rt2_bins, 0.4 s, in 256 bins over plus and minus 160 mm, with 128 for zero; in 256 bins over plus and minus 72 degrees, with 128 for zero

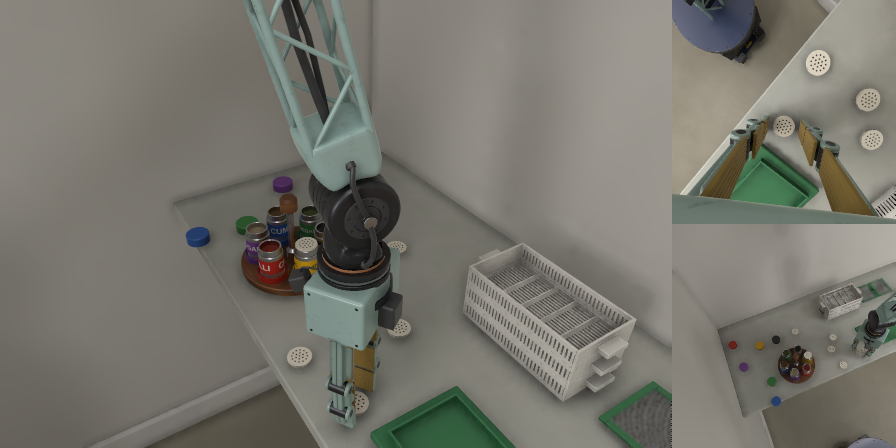R 675 -137 33, 0 0 -100, 84 54 0, 59. Camera 406 -578 694, 40 72 -57, 86 -50 -3

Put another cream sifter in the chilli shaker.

0 128 128 127 128 128 128 226
